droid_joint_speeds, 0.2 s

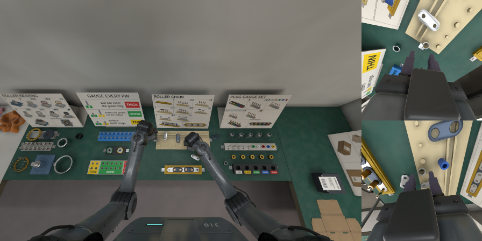R joints -1 2 -28 87 -14 -84 -49, 364 -65 70, 0 0 -100, 100 0 0, 36. L joints 0 0 -4 89 -12 -89 -51, 427 197 100, 0 -1 -100, -92 -38 0, 37. Torso joints 643. Base. Head 0 69. Camera 216 0 950, 36 0 -93, 0 -100 0

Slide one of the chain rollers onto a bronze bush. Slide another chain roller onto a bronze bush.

[-0.01, 0.00, 0.00, 0.01, 0.00, 0.00, 0.00, 0.62, 0.49, 0.03, 0.28, -0.75, 0.06, 0.26, -0.02, 0.61, 0.000, 0.000, 0.000, 0.00, 0.00, 0.00]
